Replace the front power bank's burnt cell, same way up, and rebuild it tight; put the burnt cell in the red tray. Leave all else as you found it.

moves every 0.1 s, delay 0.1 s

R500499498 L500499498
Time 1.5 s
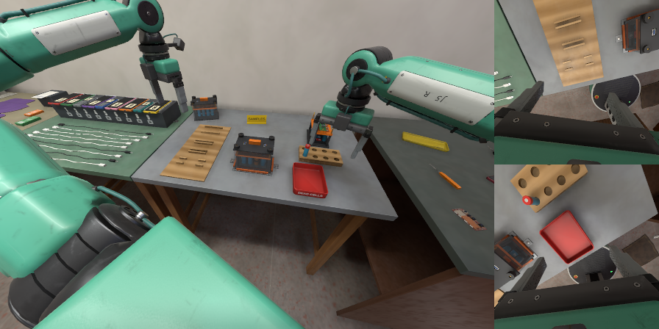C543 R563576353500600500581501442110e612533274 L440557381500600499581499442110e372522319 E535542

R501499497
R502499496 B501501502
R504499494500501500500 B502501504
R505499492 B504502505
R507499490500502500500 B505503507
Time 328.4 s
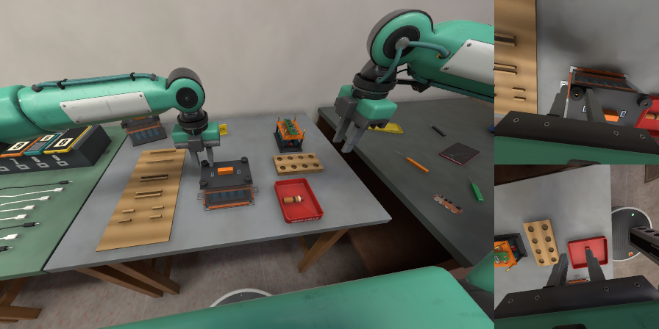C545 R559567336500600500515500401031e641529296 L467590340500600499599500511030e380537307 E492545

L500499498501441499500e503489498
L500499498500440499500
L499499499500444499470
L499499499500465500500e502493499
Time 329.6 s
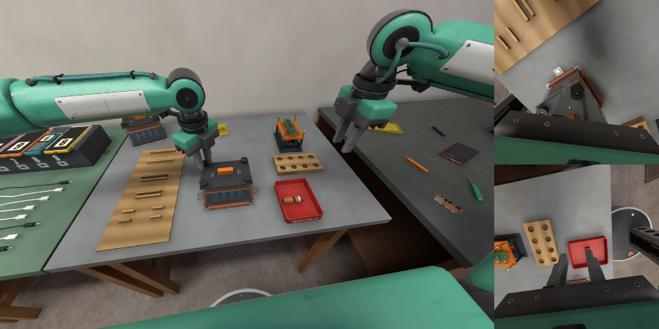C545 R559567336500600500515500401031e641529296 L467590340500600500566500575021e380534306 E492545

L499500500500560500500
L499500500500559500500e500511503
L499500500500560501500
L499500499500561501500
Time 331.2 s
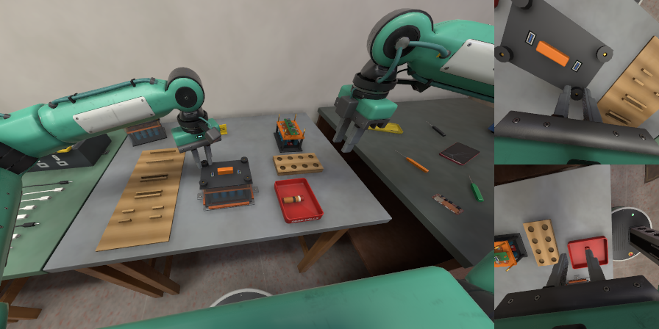C545 R559566336500600500515500401031e641529296 L467590340500600499408499461021e381550310 E492545

L499500499500559501500
L499500499500560501500e502506502
L499500499500555500500
L499500499500535500500
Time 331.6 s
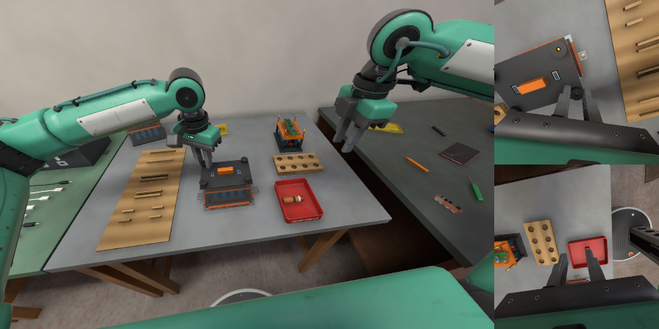C545 R559567336500600500515500401031e641529296 L467590340499600499412500547021e381553310 E492545

L498500499500513500500
hold
hold
L499500499500499500510
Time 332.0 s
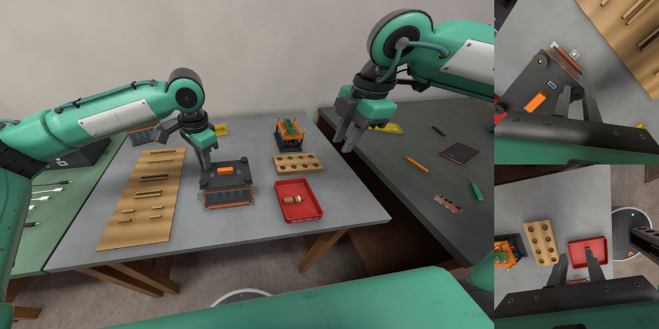C545 R559567336500600500515500401031e641529296 L467590340499600499431500573021e381554311 E492545

L499500499500499500508
hold
hold
L499498499500496500500
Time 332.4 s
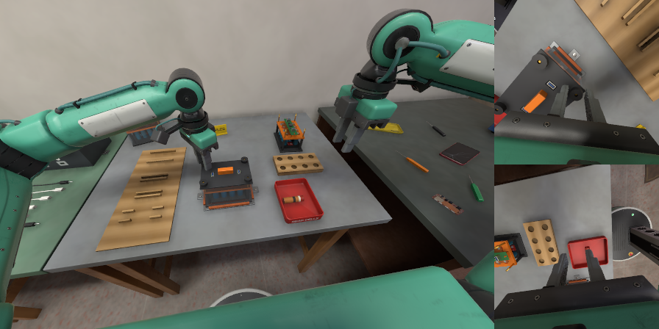C545 R559567336500600500515500401031e641529296 L467590340499600499431500572029e381554310 E492545

L499499499500475500500
L499499499500453500500e499494499
L499499498501443500500
L500499498501440500500
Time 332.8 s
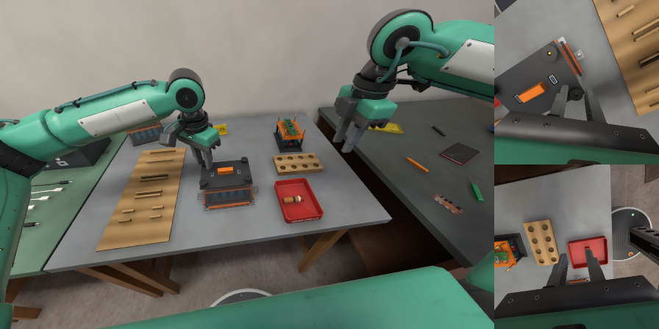C545 R559567336500600500515500401031e641529296 L467590340499600499410500543029e381553310 E492545

L500500499500441500500e499494499
L499499499500441500500
L499498499500441500500
L500499499500441499500e498494498
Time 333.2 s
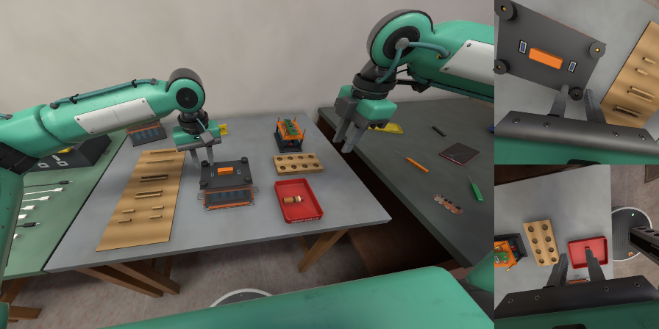C545 R559567336500600500515500401031e641529296 L467591340499600499406499466029e381550310 E492545

L500500499500439500500
L499499499500441500500e499491498
L499499499500441500500
L499499499501441500500
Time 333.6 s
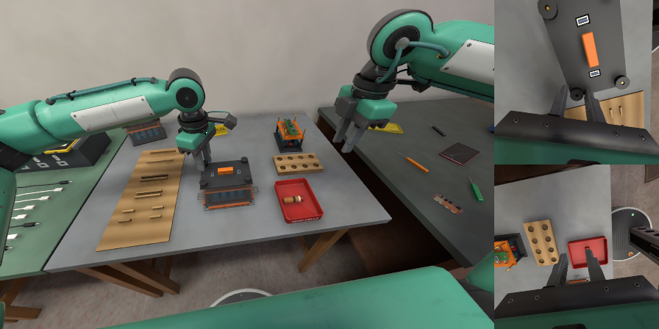C545 R559567336500600500515500401031e641529296 L467590340500600499478499402029e380546309 E492545

L500499499501441500500e501492499
L500499499500441499500
L500499498500441499500e500491498
L499500498500440500500
